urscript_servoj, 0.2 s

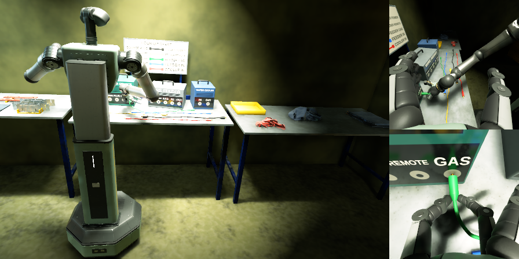R joints 30 24 -52 89 -3 -68 148, 666 -134 909, 66 -11 -74, -7 -99 8, 8, tips 0 -13 146, 23 103 129, 0 13 147, -23 102 129. L joints 43 44 -19 111 -66 33 148, 489 62 1319, -5 -99 -15, -100 6 -6, 126, tips 0 76 145, 23 -74 147, 0 -74 147, -23 -74 147. Torso joints 866. Base. Camera -1596 -407 1669, 90 -14 -41, -12 -99 7
servoj([0.5152, 0.4223, -0.9108, 1.5620, -0.0488, -1.1877, 2.5834]) # right
rq_move(238) # right
set_thumb([0.000, -0.013, 0.146]) # right
set_index([0.023, 0.103, 0.129]) # right
set_middle([0.000, 0.013, 0.147]) # right
set_ring([-0.023, 0.102, 0.129]) # right
servoj([0.7525, 0.7673, -0.3274, 1.9430, -1.1549, 0.5804, 2.5857]) # left
rq_move(0) # left
set_thumb([0.000, 0.076, 0.145]) # left
set_index([0.023, -0.074, 0.147]) # left
set_middle([0.000, -0.074, 0.147]) # left
set_ring([-0.023, -0.074, 0.147]) # left
set_torso([0.866])
set_base([0.000, 0.000, 0.0000])

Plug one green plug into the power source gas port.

servoj([0.5256, 0.4059, -0.8953, 1.5282, -0.0602, -1.1732, 2.5742]) # right
rq_move(255) # right
set_thumb([0.000, 0.006, 0.135]) # right
set_index([0.023, 0.098, 0.133]) # right
set_middle([0.000, -0.019, 0.128]) # right
set_ring([-0.023, 0.099, 0.132]) # right
servoj([0.7543, 0.7666, -0.3295, 1.9394, -1.1556, 0.5807, 2.5837]) # left
set_base([0.000, 0.000, 0.0003])
